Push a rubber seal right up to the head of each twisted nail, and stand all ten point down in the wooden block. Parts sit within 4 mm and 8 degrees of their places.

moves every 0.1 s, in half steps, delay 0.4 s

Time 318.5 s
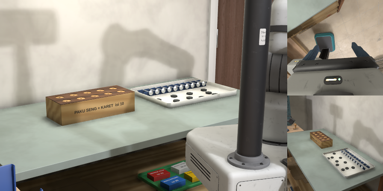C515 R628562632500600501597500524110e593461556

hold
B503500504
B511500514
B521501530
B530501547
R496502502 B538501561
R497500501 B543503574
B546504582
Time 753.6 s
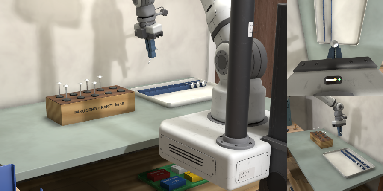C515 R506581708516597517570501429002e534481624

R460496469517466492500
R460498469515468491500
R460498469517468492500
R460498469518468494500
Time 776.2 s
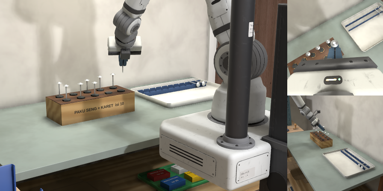C515 R479583670489571570599501515002e529468594

R502506500
hold
hold
R500500502500500498500
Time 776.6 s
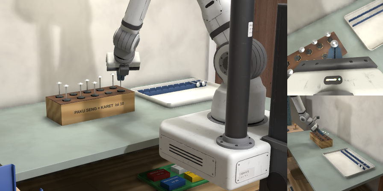C515 R478594670488570570599501516002e522472599

R500504502
R500510502
R500512500
R500512500
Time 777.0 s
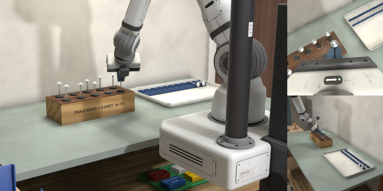C515 R478594670489571570599500516002e522473599

R500514500
R502514500
R501514502498500500500
R500514502
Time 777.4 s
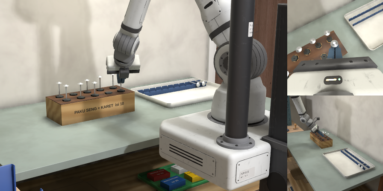C515 R478597670489570570599500516002e520474601

hold
hold
hold
hold
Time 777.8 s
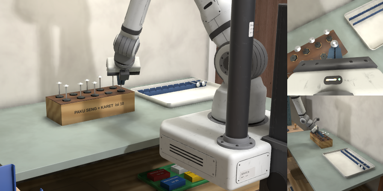C515 R478598670489570570599500516002e519475601

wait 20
R500506502498500500500
R500500500500500500513
R500498500
hold
hold
R500498498
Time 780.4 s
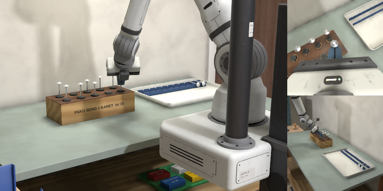C515 R478598670489570570599500516002e519475601

R500490490
R503478478500500500485
R505468470498500500500
R508464469494500499500
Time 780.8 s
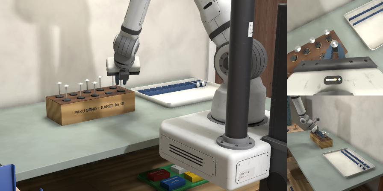C515 R478597670489570571599500516015e519474601

R506470477483500496500
R503478486470502495500
R501480494468500494500
R501482496470500495500
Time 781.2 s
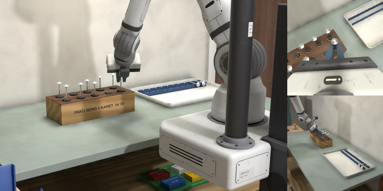C515 R479592665489571570599500516001e524470595

R500484502468500494500
R498488508466500496500
R497494512466500496500
R497500514465500493500
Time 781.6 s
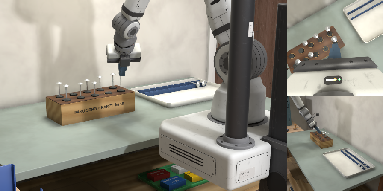C515 R480587662492583555599499515000e531466593

R496504516464500495500
R496506516464500495500
R498504516466500496500
R497502514468498496500
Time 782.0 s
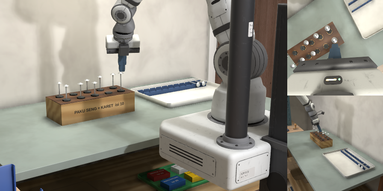C515 R479585664495594533599500515000e531468598

R498502510476498496500
hold
R500500500498500500500
R500498498
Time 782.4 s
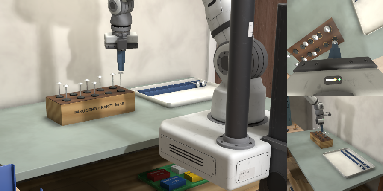C515 R478585668499600508599500515000e528473607

hold
hold
R500504500
R502508500
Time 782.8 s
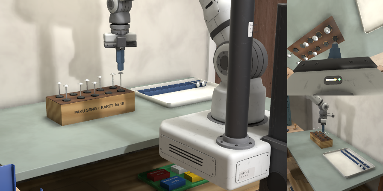C515 R478586669500600500599500516000e527475609

R501516502
R500520502
R500524500
R500532500
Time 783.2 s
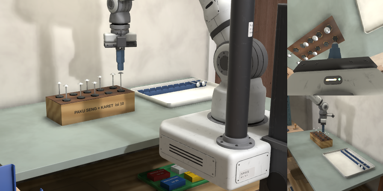C515 R478586669500600500599500516000e527475610

R500536500
R500540498
R500542498
R500542498
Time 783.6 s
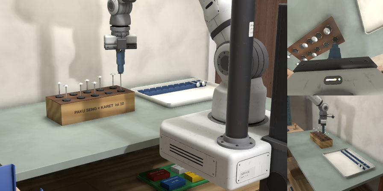C515 R478588669499600501599501516000e526475611

R500542498
R502544499
R502546499
R500546498
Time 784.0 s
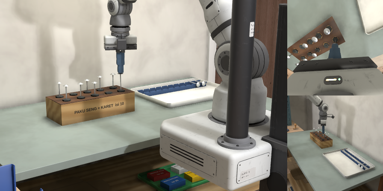C515 R478588669499600501599501516000e526476611

R500548498
R500548498
R500550498
R500550500
